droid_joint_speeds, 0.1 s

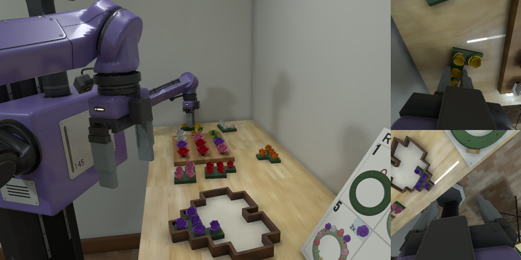R joints 154 57 58 119 -9 -120 102, 368 -216 1009, 0 0 -100, -10 -99 0, 94. L joints 120 130 83 91 -59 -136 13, 156 720 794, -1 0 -100, 5 -100 0, 24. Torso joints 586. Base. Camera 617 -607 1208, -30 90 -30, 95 30 -5

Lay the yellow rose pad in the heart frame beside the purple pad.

[0.00, 0.01, 0.00, 0.01, 0.00, 0.00, 0.00, 0.00, -0.29, -0.10, 0.30, 0.04, 0.36, -0.19, 0.23, 0.79, 0.001, 0.000, 0.000, 0.00]
